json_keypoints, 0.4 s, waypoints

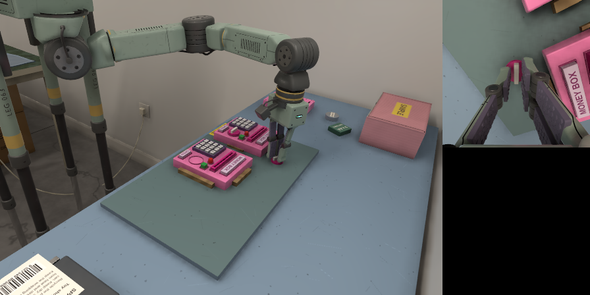R 782 174 38, 0 0 -100, -90 44 0, 14. Base. Camera 1010 -476 451, -45 73 -52, 83 55 6
{"arm": {"points": [782.2, 173.9, 157.7, 797.6, 166.7, 37.7, 767.2, 181.5, 37.7]}, "base": [0.0, 0.0, 0.000]}

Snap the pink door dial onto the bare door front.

{"arm": {"points": [782.2, 173.9, 156.7, 791.4, 169.7, 36.7, 773.5, 178.5, 36.7]}}
